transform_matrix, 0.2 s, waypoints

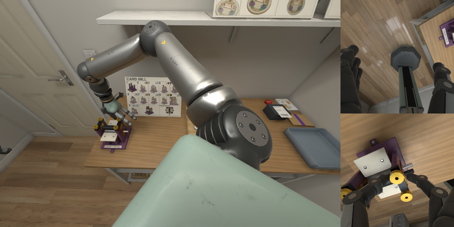R 601 -227 180, -3 -1 -100, -95 -30 3, 33, tips 0 -26 145, 23 102 129, 0 24 146, -23 102 129. L 594 192 373, 0 0 -100, 0 -100 0, 126, tips 0 76 145, 23 -74 147, 0 -74 147, -23 -74 147. Base. Head -54 48. Camera 103 -64 703, 39 -54 -75, -81 -59 0
right matrix: 0.296 -0.955 -0.028 0.601 -0.955 -0.296 -0.007 -0.227 -0.002 0.029 -1.000 0.180; gripper: 0.033; thumb: 0.000 -0.026 0.145; index: 0.023 0.102 0.129; middle: 0.000 0.024 0.146; ring: -0.023 0.102 0.129
left matrix: 1.000 0.000 -0.002 0.594 0.000 -1.000 0.001 0.192 -0.002 -0.001 -1.000 0.373; gripper: 0.126; thumb: 0.000 0.076 0.145; index: 0.023 -0.074 0.147; middle: 0.000 -0.074 0.147; ring: -0.023 -0.074 0.147
base: 0.000 0.000 0.000
head: -0.937 0.838

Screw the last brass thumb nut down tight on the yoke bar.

right matrix: 0.698 -0.716 -0.017 0.601 -0.716 -0.697 -0.024 -0.228 0.006 0.029 -1.000 0.179
